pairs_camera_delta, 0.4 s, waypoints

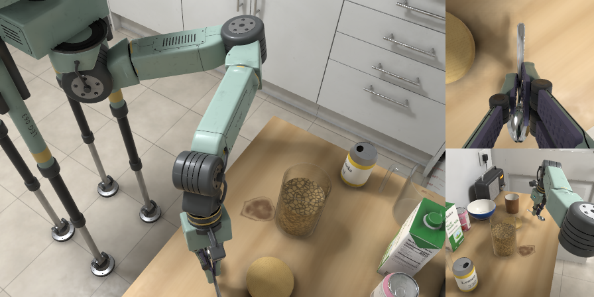R -21 242 802, 8 82 57, -95 23 -21, 5. Camera 842, 1 -63 -78

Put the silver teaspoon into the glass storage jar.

position x=+87 y=-101 z=-42 rotation rx=-11.5 ry=-3.8 rz=-21.3 grip=-4
